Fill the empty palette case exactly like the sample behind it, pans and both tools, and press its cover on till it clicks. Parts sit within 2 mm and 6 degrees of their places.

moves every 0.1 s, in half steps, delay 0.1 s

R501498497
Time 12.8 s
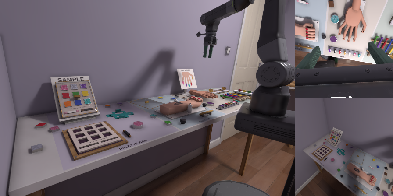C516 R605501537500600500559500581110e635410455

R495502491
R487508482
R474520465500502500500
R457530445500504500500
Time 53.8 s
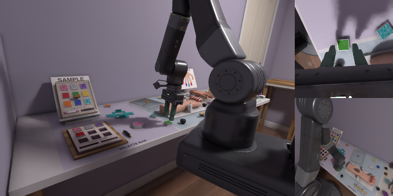C516 R529572425492600496455500589038e530423407

hold
R501512497
R502524496
R501524497
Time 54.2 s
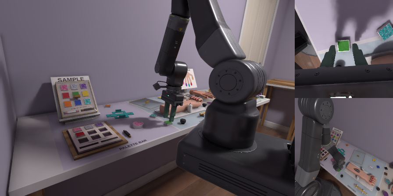C516 R529575424492600496455500589038e527425410

R501516497
R501510497
hold
hold
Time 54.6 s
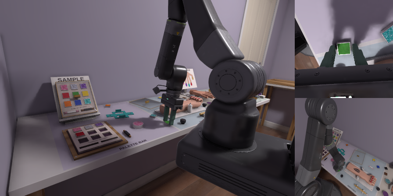C516 R529578424492600496455500589038e525428412

R500500500500500500487
hold
hold
hold
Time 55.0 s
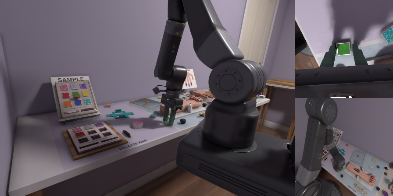C516 R529578424492600496455500589038e525428412

hold
hold
R501496497
R501482497500500500494
R495464496
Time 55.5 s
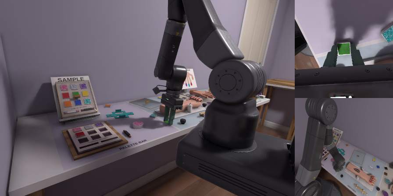C516 R529577424492600496455500589029e526426411

R473446486500498500500
R447438474500494500500
R422444466500492500500
R408458461500494500500
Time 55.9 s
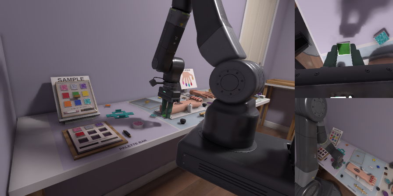C516 R521566420493600496453500588029e530418394

R401472458498494501500
R400482456499494503500
R397488455499494503500
R397494455498494501500
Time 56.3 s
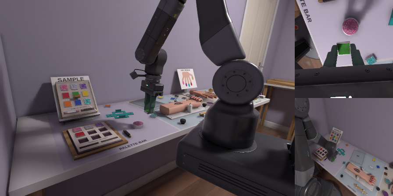C516 R499560411493600496449499586029e525417383

R397500455498494501500
R397504455498492501500
R397508455498492501500
R398514457500494500500
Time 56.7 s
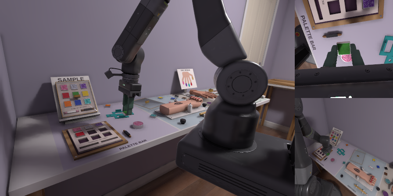C516 R477560401493600495444500583029e515421377

R401522458501494502500
R408528461499494503500
R426534468
R446536477498498501500
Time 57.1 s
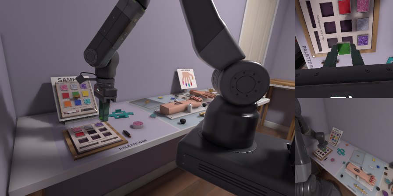C516 R456566392493600495441500581029e501429372

R471532487
R490524495
R500512500
R503504501
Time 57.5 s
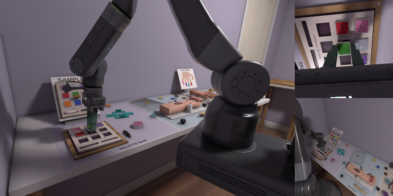C516 R450572389493600495440500580029e496433372

hold
hold
R504504502
R504510502
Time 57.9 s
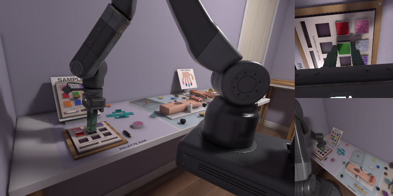C516 R450573390493600495440500580029e495434372

R503512501
R503508501
R503506501
R503506501
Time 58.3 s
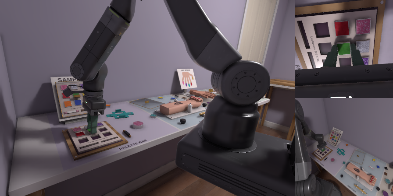C516 R450575390493600495440500580029e494435372

hold
hold
R502500499500500500510
R502500499500500500505
hold
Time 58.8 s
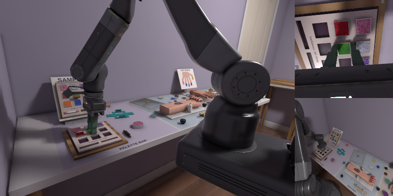C516 R450576390493600495440500580031e493436372

hold
R503500501
hold
hold
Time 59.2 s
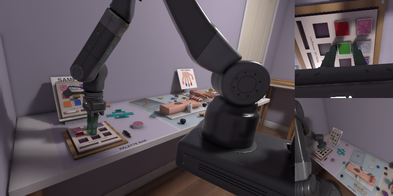C516 R450576390493600495440500580034e493436372

hold
R504492502
R505476504500502500500
R514460522501508502504
R529452550499516503500
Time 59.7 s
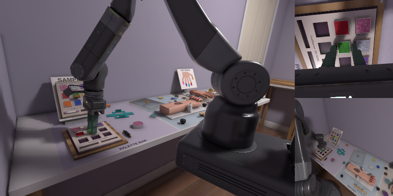C516 R451572391493600495442500581034e497432373

R543456574498522501500
R550466589498524501500
R554474596499526503500
R555480597501526502500
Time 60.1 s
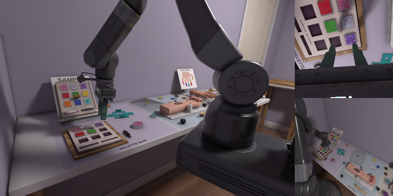C516 R459564408490599495456500590038e507427383

R555484597500526500500
R554486599500524500500
R554490599501524502500
R555492597501526502500
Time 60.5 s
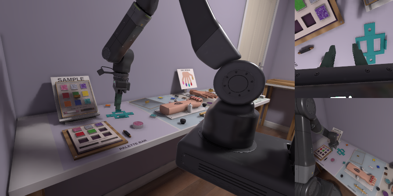C516 R471561429489599497474500596038e514426394

R555494597501526502500
R553494597501524502500
R553496597501524502500
R555496597501526502500
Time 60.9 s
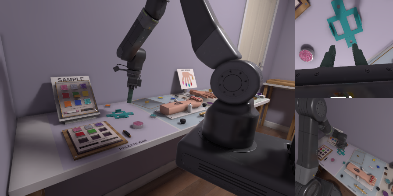C516 R482560451487599499492500600038e520427406

R555498597501526502500
R554500599501524502500
R553502597500524500500
R554502596500526500500
